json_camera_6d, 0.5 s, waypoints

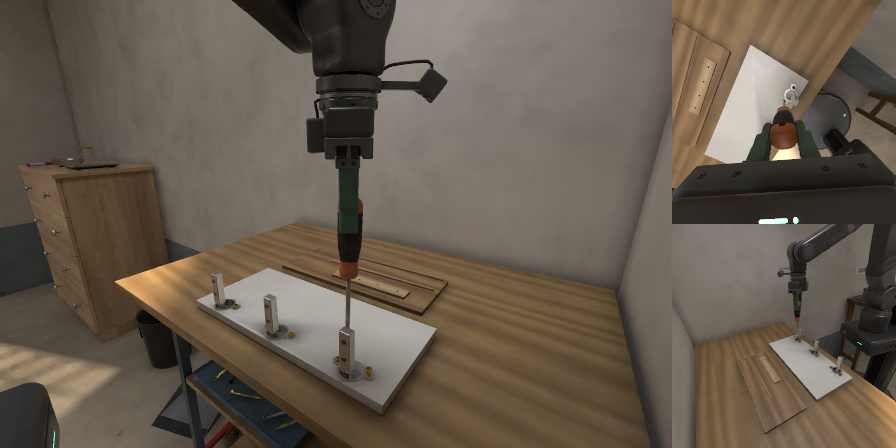R 15 -7 369, 1 96 28, -3 28 -96, 31. Base. Camera 1120, -1 -96 -28
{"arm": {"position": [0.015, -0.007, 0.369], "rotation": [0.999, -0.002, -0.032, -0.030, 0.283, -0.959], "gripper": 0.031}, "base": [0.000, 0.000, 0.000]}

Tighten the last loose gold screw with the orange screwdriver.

{"arm": {"position": [0.031, -0.012, 0.361], "rotation": [0.484, -0.252, 0.838, 0.875, 0.129, -0.467], "gripper": 0.023}, "base": [-0.001, 0.000, 0.000]}
